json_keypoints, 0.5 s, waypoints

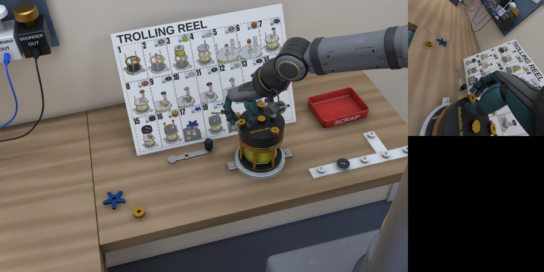R 489 136 964, 0 -1 -100, 69 72 -1, 22, tips 13 22 104, 20 57 106, 6 56 105. Base. Camera -220 350 1658, 70 -13 -70, -23 -97 -6
{"arm": {"points": [489.9, 137.9, 1083.7, 474.8, 121.0, 964.1, 503.9, 151.3, 963.5], "thumb": [12.7, 22.1, 104.5], "index": [20.3, 57.2, 105.7], "middle": [5.5, 56.4, 105.4]}, "base": [0.0, 0.0, 0.000]}

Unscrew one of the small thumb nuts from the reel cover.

{"arm": {"points": [489.4, 136.1, 1084.8, 469.5, 143.3, 964.8, 509.5, 129.1, 964.8], "thumb": [12.8, 21.5, 104.5], "index": [20.6, 57.8, 105.7], "middle": [5.5, 56.7, 105.3]}, "base": [0.0, -0.2, 0.000]}
